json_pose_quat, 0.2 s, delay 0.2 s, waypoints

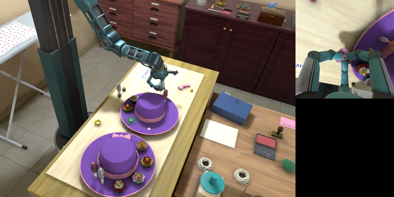R 554 33 57, 0 0 -100, -17 -99 0, 12, tips 0 -14 136, 13 7 137, -12 7 137. Base. Camera 931 -1026 1001, -28 68 -68, 90 42 5
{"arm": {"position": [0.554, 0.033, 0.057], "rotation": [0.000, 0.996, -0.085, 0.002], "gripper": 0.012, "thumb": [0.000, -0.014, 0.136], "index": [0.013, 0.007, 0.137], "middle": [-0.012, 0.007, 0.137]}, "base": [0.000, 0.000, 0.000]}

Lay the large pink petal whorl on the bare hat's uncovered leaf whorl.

{"arm": {"position": [0.548, -0.025, 0.117], "rotation": [-0.002, 0.974, -0.224, -0.001], "gripper": 0.000, "thumb": [0.000, -0.009, 0.133], "index": [0.006, 0.003, 0.132], "middle": [-0.005, 0.003, 0.132]}, "base": [0.000, 0.000, -0.001]}
